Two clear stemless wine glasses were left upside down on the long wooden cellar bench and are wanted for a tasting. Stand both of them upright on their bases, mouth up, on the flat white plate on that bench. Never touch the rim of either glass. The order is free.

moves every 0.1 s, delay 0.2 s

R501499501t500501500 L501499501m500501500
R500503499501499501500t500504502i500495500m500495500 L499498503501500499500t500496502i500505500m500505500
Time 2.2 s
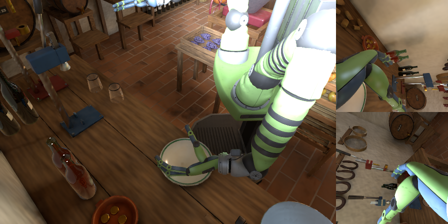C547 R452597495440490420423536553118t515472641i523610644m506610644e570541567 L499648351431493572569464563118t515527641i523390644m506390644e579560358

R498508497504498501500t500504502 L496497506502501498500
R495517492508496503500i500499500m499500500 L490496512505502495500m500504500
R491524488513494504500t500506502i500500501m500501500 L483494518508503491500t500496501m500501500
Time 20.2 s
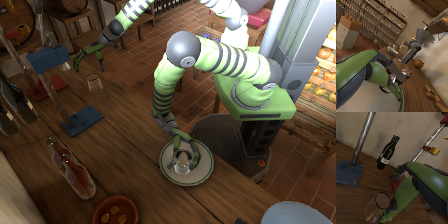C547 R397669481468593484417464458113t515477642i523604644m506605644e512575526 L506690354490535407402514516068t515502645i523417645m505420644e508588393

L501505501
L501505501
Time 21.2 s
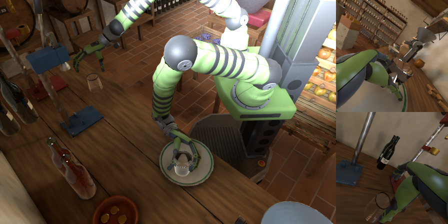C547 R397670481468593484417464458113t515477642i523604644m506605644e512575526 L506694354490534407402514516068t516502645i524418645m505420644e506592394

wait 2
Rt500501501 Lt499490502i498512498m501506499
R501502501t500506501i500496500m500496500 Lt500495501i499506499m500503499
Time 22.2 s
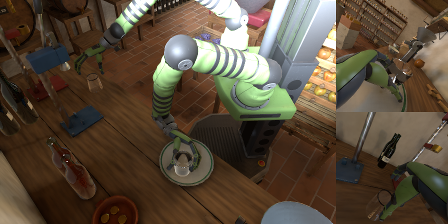C547 R397675482468593484417464458100t515484645i523599644m506600644e511577523 L506693354490535407402514516073t515505645i524415645m505418645e506591394

R502526500i500496500m500495500 L504496506t500515498i499486499m501483499
R501519501t500499498i500495500m500495500 L507493513t500518496i499483499m501481499
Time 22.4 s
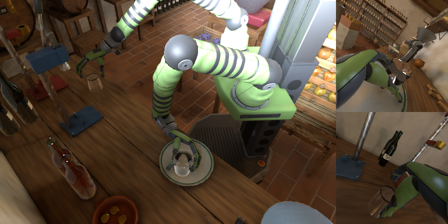C547 R397680481468593484417464458092t515489646i523596644m506597644e510579521 L506693354490535407402514516076t515506645i524413645m505416645e506591394

R501513501i500495500m500495500 L510489519t500513496m501488499
R501507501t500501498i500495500m500495500 L514483525t500505499
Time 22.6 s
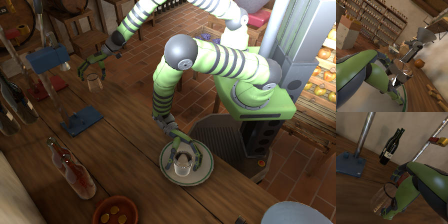C547 R397684481468593484417464458087t515491644i523594644m506593644e508582518 L507693355490535407402514516096t515515645i523403644m505404644e506591394

Rt500505499i500495500m500495500 L516478529i500499500
Rt500504501i500495500m500495500 L517471530
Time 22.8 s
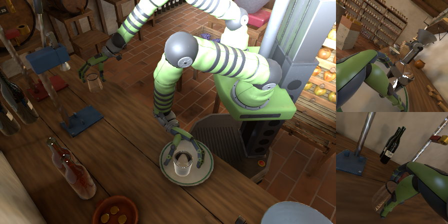C547 R397687481468593484417464458088t515488644i523590644m506591644e508584517 L508691358489535407402514516113t515524642i523395644m506396644e507590395

Rt500504501i500495500m500495500 L516467529
Ri500495500m500495500 L515466526500499500500
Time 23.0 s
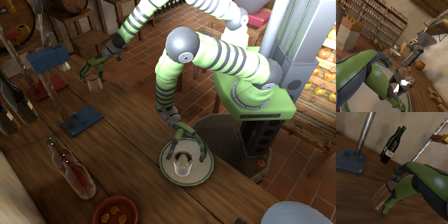C547 R397687481468593484417464458082t515491643i523587644m506587644e507584517 L511688363489535407402514516112t515523643i523395644m506395644e508587397

Rt500502500i500495500m500495500 L513469523
Rt500502500i500495500m500495500 L510477517
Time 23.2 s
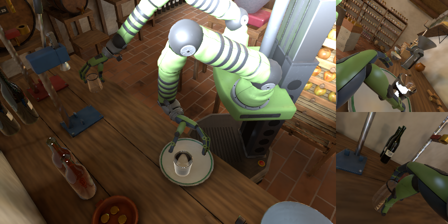C547 R397687481468593484417464458077t515493644i523584644m506584644e507584517 L513682368489535407402514516112t515523643i523395644m506395644e510582399

Rt500502500i500495500m500494500 L507484512
Rt500499500i500495500m500494500 L504492507
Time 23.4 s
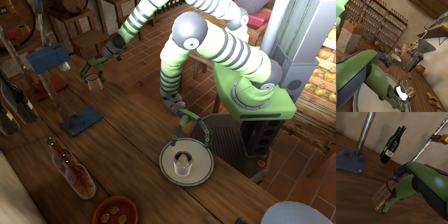C547 R397687481468593484417464458073t515494644i523582644m506582644e507584517 L515678371490535407402513516112t515523643i523395644m506395644e513578401

Rt500503501i500498500m500499500
Rt500510503i499495499m500498499
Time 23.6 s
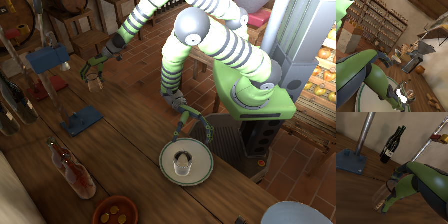C547 R397687481468593484417464458070t515494644i523579644m506579644e507584517 L516675373490535407402514516112t515523643i523395644m506395644e514575402

Rt500518504i499491498m500496498
Rt500519504i499489498m500494498
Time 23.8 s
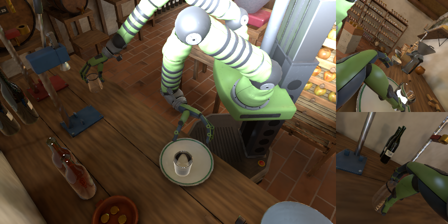C547 R397687481468593484417464458070t515494644i523578644m506578644e507584517 L517675374490535407402514516112t515523643i523395644m506395644e514575402

Ri499488498m500492498
Ri499487497
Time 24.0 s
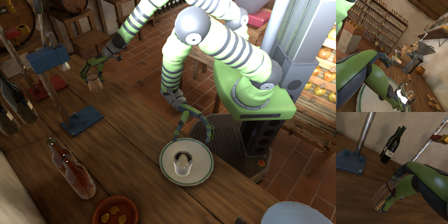C547 R397687481468593484417464458065t515498645i523578644m506578644e507584517 L517675374490535407402514516112t515523643i523395644m506395644e514575402

hold
R501495500 L501495501501501501500
R501488500 L500488502502502502500
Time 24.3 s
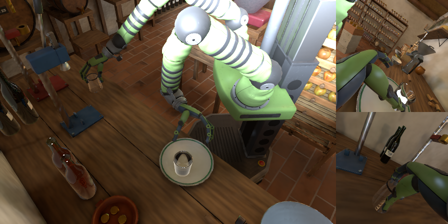C547 R397687481468593484417464458064t515499646i523577644m506578644e507584517 L517675374490535407402514516112t515523643i523395644m506395644e514575402

R503477498498500500500e505488507 L494479507505503505500e521477495
R507465495494500498500 L486471515508506509500e531468495
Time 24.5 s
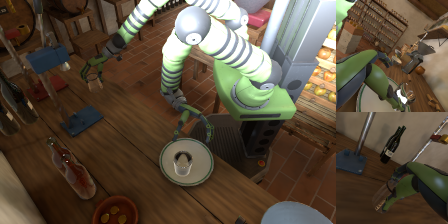C547 R397687481468593484417464458064t515499646i524577644m506578644e507584517 L517675374490535407402514516112t515523643i523395644m506395644e515575402

R510460491489501496500 L478468522511508512500
R512461488485501494500 L473471527513509514500
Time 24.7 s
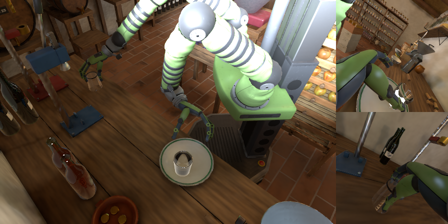C547 R397683481468593483416464459064t515499646i524577644m506578644e508583518 L515671375487537408402510518112t515523643i523395644m506395644e517572402

R513467486481501493500 L471476528514510515500
R514474486480501492500 L471482527515510515500
